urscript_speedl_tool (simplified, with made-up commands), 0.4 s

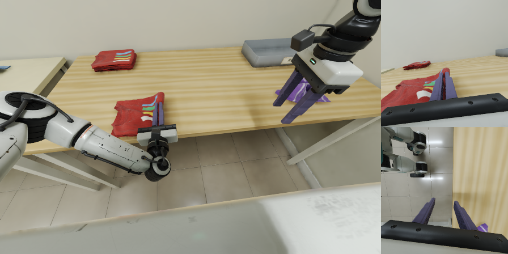R 281 292 270, 0 100 0, 3 0 100, 60. L -129 382 378, -13 1 99, 99 -2 13, 6. Base. Head -7 54. Camera 434, 0 81 58, 100 0 0

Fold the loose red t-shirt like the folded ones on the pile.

right: speedl(in_tool([0.000, 0.000, 0.000, 0.00, 0.00, 0.00]), a=5)
right: rq_move(136)
left: speedl(in_tool([0.061, -0.033, 0.000, 0.00, 0.02, -0.47]), a=5)
left: rq_move(243)
set_base([0.000, 0.000, 0.000])
set_head([0.00, 0.00])
